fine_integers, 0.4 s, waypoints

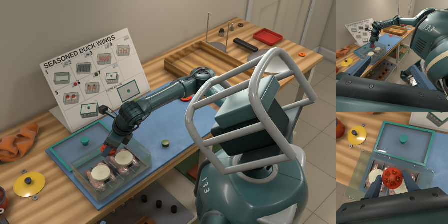R 530 -138 981, 46 5 -89, 11 -99 0, 55. L 236 238 1191, 19 -90 -39, -97 -10 -24, 110. Base. Camera -9 576 1921, 30 -68 -66, -91 -41 0
53038,-13791,98142,-30223,-1618,-7457,5488,23618,23782,119095,15238,-16154,12564,11000,0,0,0

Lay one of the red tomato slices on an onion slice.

53108,-7374,95713,-30070,-1992,-7508,5468,23619,23796,119089,15233,-16146,12562,11000,-6,-7,0
